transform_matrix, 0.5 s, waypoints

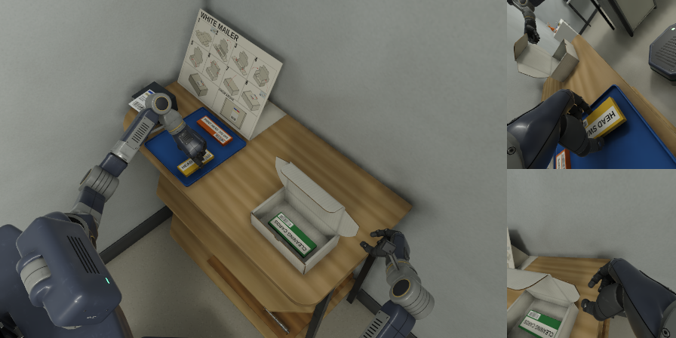R 661 -246 1026, 1 74 -67, 100 -2 0, 13, tips 15 27 124, 16 67 125, 7 43 74, -10 41 66, -21 39 59. L 555 362 877, 21 0 -98, 0 100 0, 29, tips 14 -15 124, 15 -74 125, 6 -44 64, -10 -41 57, -22 -41 52. Base. Camera 94 -414 2019, 41 43 -80, 73 -68 0
right matrix: 0.012 1.000 0.012 0.661 0.670 -0.017 0.742 -0.246 0.742 -0.001 -0.670 1.026; gripper: 0.013; thumb: 0.015 0.027 0.124; index: 0.016 0.067 0.125; middle: 0.007 0.043 0.074; ring: -0.010 0.041 0.066; little: -0.021 0.039 0.059
left matrix: -0.978 0.002 0.209 0.555 0.002 1.000 -0.001 0.362 -0.209 -0.001 -0.978 0.877; gripper: 0.029; thumb: 0.014 -0.015 0.124; index: 0.015 -0.074 0.125; middle: 0.006 -0.044 0.064; ring: -0.010 -0.041 0.057; little: -0.022 -0.041 0.052
base: 0.000 0.000 0.000

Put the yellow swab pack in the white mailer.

right matrix: 0.011 1.000 0.013 0.660 0.670 -0.017 0.742 -0.246 0.742 0.000 -0.670 1.027; thumb: 0.015 0.028 0.124; index: 0.015 0.067 0.125; ring: -0.010 0.041 0.065; little: -0.021 0.039 0.060
left matrix: -0.978 0.002 0.208 0.555 0.002 1.000 -0.001 0.361 -0.208 -0.001 -0.978 0.916; gripper: 0.015; thumb: 0.016 -0.030 0.122; index: 0.016 -0.060 0.122; middle: 0.006 -0.045 0.062; ring: -0.011 -0.043 0.056; little: -0.021 -0.041 0.052
